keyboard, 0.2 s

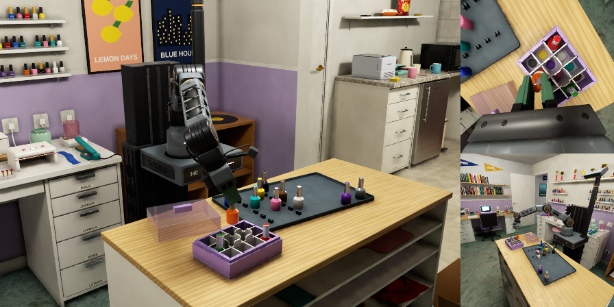R 4 471 1123, 42 90 9, 22 0 -98, 15. Base. Camera 622, 0 30 95, 100 0 0

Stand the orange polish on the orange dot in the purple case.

> f12 x15
